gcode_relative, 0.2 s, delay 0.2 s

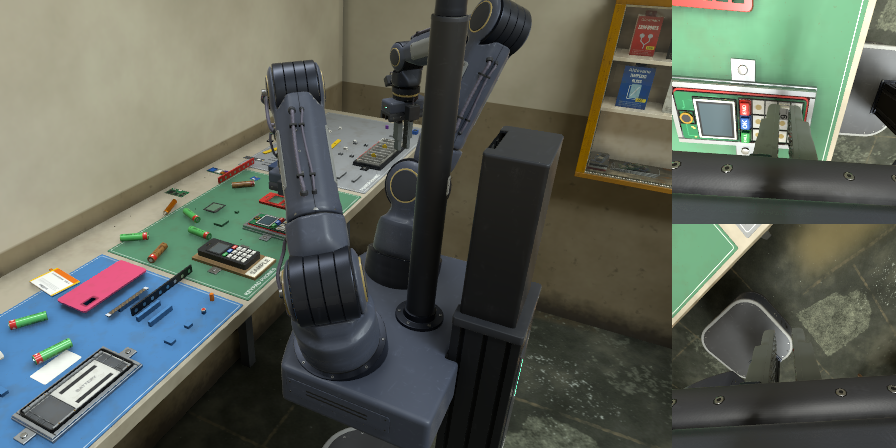R 201 -469 1024, 0 0 -100, -57 -82 0, 15. L 371 -209 890, 0 0 -100, -100 1 0, 8. Base. Camera -263 790 1535, 40 -77 -49, -89 -46 1

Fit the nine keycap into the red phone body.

T2 G91 G1 X-0.1 Y0.2 Z-0.4 A0.0 B0.0 C0.0 S5.8
